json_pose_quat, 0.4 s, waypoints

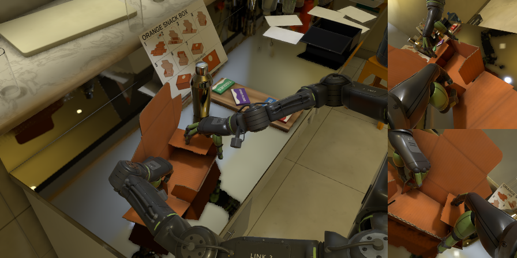R 578 -65 83, 29 10 -95, 93 19 30, 96, tips 15 -22 119, 24 92 125, 7 99 124, -10 40 66, -21 39 59. L 606 101 41, 11 -18 -98, 3 98 -18, 0, tips 17 -33 108, 20 -48 107, 6 -46 60, -10 -43 56, -22 -42 51. Base. Camera 115 620 911, 43 -60 -67, -82 -58 -1
{"right": {"position": [0.578, -0.065, 0.083], "rotation": [0.080, 0.621, 0.768, 0.133], "gripper": 0.096, "thumb": [0.015, -0.022, 0.119], "index": [0.024, 0.092, 0.125], "middle": [0.007, 0.099, 0.124], "ring": [-0.010, 0.040, 0.066], "little": [-0.021, 0.039, 0.059]}, "left": {"position": [0.606, 0.101, 0.041], "rotation": [0.056, 0.011, 0.994, -0.089], "gripper": 0.000, "thumb": [0.017, -0.033, 0.108], "index": [0.020, -0.048, 0.107], "middle": [0.006, -0.046, 0.060], "ring": [-0.010, -0.043, 0.056], "little": [-0.022, -0.042, 0.051]}, "base": [0.000, 0.000, 0.000]}

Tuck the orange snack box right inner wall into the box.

{"right": {"position": [0.581, -0.066, 0.072], "rotation": [0.077, 0.625, 0.767, 0.127], "gripper": 0.086, "thumb": [0.015, -0.004, 0.125], "index": [0.024, 0.089, 0.125], "middle": [0.007, 0.094, 0.125], "ring": [-0.010, 0.041, 0.064], "little": [-0.021, 0.040, 0.058]}, "left": {"position": [0.601, 0.102, 0.017], "rotation": [0.041, 0.012, 0.995, -0.096], "thumb": [0.020, -0.055, 0.094], "index": [0.023, -0.035, 0.095], "middle": [0.006, -0.045, 0.062], "ring": [-0.010, -0.044, 0.055], "little": [-0.021, -0.041, 0.052]}}
